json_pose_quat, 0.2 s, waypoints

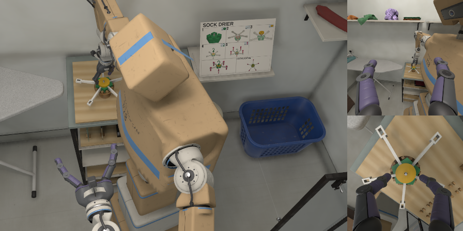R 34 -545 146, 7 -19 -98, -91 -42 1, 64, tips 0 -40 146, 0 40 147. L 275 126 672, -12 -99 -7, -99 12 6, 126, tips 0 75 146, 0 -74 147. Base. Camera 343 622 1567, -31 -48 -82, -90 42 9
{"right": {"position": [0.034, -0.545, 0.146], "rotation": [0.059, 0.839, -0.535, 0.080], "gripper": 0.064, "thumb": [0.000, -0.040, 0.146], "index": [0.000, 0.040, 0.147]}, "left": {"position": [0.275, 0.126, 0.672], "rotation": [0.523, 0.501, -0.533, 0.437], "gripper": 0.126, "thumb": [0.000, 0.075, 0.146], "index": [0.000, -0.074, 0.147]}, "base": [0.000, 0.000, 0.000]}

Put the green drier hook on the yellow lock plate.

{"right": {"position": [0.033, -0.546, 0.156], "rotation": [0.058, 0.839, -0.535, 0.080]}}
